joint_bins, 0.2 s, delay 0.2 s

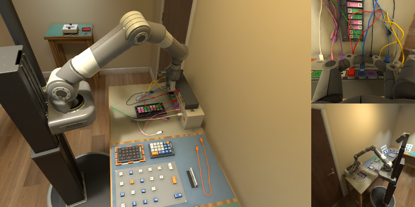R joints 11 49 30 86 -36 65 -76, 652 126 957, -9 11 -99, 17 98 9, 0, tips 0 -12 158, 30 127 155, 0 8 161, -30 124 157. Torso joints 825. Base. Camera 150 -727 1716, 33 66 -68, 92 -39 7

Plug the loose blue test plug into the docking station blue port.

127 133 127 119 126 137 121 0 128 128 128 128 128 128 128 128 128 128 128 128 128 128 128 128
